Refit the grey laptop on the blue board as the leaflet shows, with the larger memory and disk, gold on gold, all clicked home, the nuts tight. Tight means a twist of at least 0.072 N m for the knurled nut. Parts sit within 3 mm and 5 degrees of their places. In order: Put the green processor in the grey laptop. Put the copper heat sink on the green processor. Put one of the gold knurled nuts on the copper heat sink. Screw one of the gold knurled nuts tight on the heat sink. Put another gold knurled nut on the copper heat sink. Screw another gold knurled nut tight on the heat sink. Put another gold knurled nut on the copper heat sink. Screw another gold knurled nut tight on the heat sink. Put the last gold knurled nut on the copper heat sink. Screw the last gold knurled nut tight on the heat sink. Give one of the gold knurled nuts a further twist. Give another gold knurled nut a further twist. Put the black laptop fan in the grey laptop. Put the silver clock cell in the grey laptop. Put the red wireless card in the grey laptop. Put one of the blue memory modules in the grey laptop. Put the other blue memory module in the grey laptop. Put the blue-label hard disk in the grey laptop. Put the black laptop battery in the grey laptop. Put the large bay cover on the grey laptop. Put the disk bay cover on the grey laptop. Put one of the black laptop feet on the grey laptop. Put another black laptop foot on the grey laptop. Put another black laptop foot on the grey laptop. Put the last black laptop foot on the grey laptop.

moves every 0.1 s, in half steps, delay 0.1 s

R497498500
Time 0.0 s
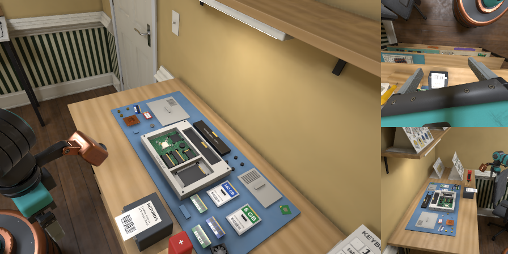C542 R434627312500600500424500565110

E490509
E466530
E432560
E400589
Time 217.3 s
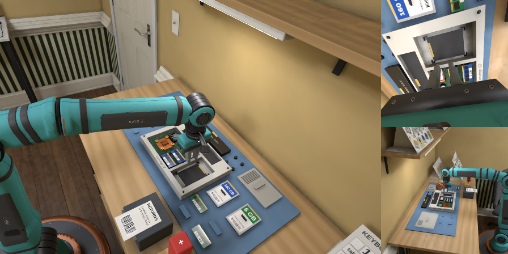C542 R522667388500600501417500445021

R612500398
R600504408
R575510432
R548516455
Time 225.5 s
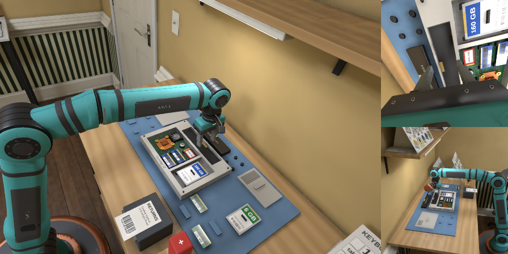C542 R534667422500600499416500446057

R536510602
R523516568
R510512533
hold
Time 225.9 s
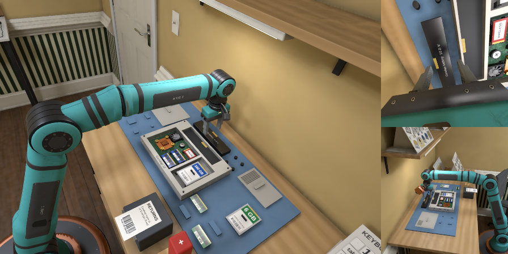C542 R540670436500600499416500446060

R501500503502500501500
hold
hold
hold
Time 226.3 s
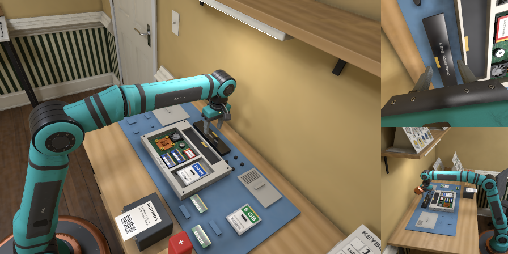C542 R540670437500600500416500446060

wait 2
R497510501
R497526501
R499536502
R497538501
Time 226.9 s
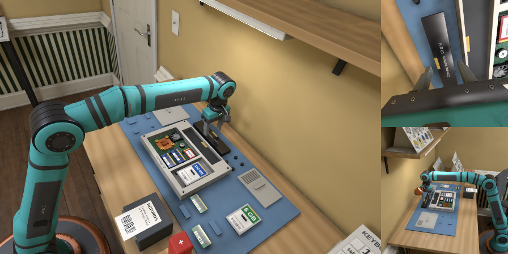C542 R540674437500600500416500446060

R497532501
R497526501
hold
hold
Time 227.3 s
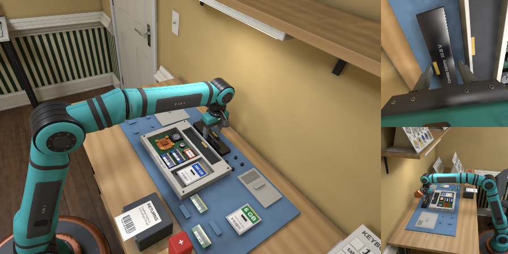C542 R540680437500600500416500446060

hold
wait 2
R497498498500498500460
R497498498500498500460
R497498501500500500460
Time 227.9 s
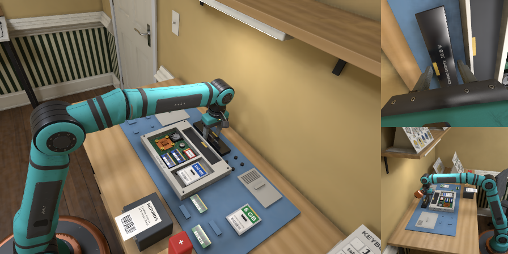C542 R540680437500600500416500446049

R497498501500500500490
R497498501500500500490
R497498501500500500490
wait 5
R497480501
R497460501
R497432498
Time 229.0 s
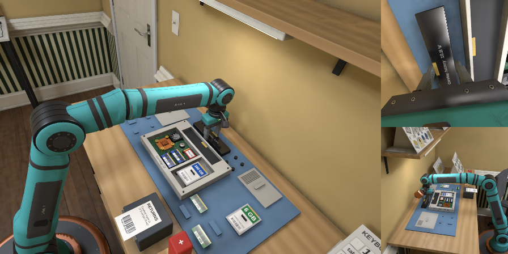C542 R540679437499600500416500445049

R493418493
R475426465
R454448435
R438472412501498498500
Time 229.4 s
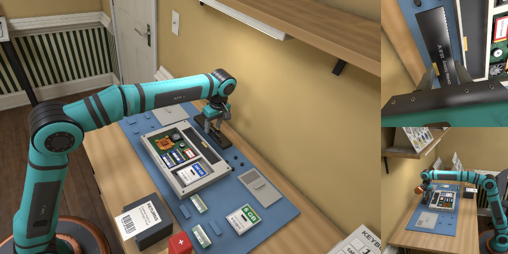C542 R538667434499600500416499445049

R437488414
R450504434
R468514458
R484512480497500501500
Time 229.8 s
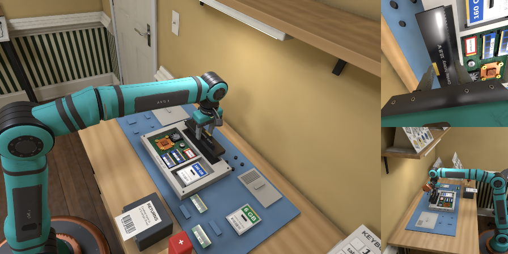C542 R528666420500600501417501445049

R493504493
hold
hold
hold
hold
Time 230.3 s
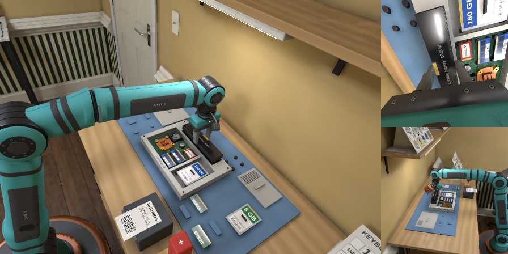C542 R527667419500600500417500445049

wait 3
R497500501509500494500
R496504502515500488500
R494506501515500488500
R496506500
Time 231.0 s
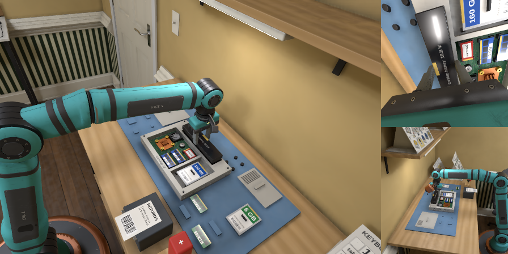C542 R527668419505600506417507445049

R498506499
R498502496
R497496493
R495496492
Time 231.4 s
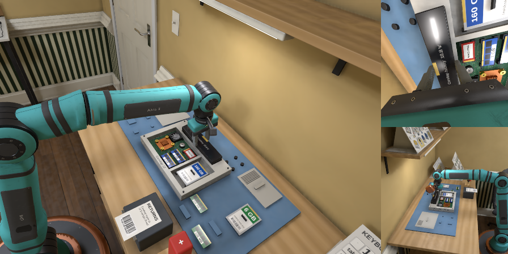C542 R527670418506600507417509445049

R496498495497500498500
R497500498494500499500
R497502501490500505500
R497504501487500513500
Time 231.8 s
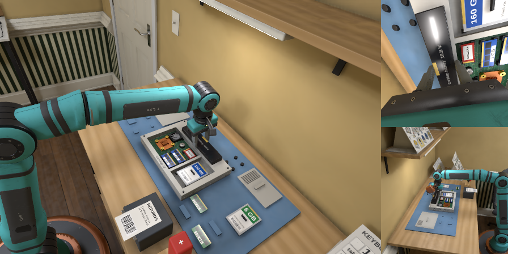C542 R527670418506600505417507445049

R498502499490500512500
hold
R497498498
hold
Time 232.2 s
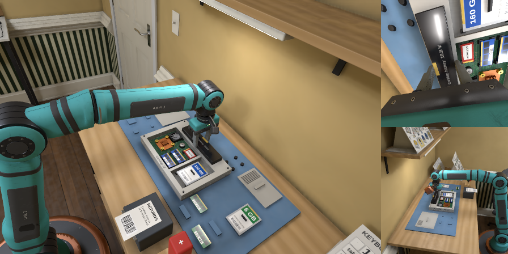C542 R527671418501600500417501444049

hold
R496502499
R497506501
R497508501
R497510501
R497512501
